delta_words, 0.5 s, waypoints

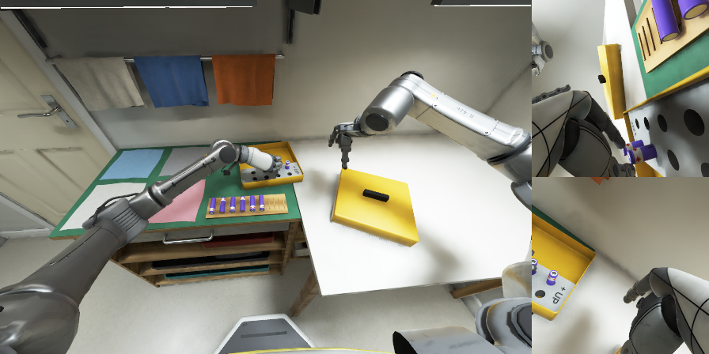R 247 387 492, 0 100 0, -7 0 100, 74, tips 9 -10 133, 17 112 134, 7 47 80, -11 44 71. L 38 483 555, 51 52 69, -81 2 59, 11, tips 15 -31 134, 16 -70 136, 7 -47 80, -11 -43 71. Base. Head -4 45. Camera 564, 0 71 70, 100 0 0

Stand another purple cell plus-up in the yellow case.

R down 1 tipaway 0 open 1t500500500i500500500m500500500r500500500 L left 15 up 29 near 59 tipnear 4 ccw 15 tipleft 2 open 1t500500500i500501500m500500499r500500500
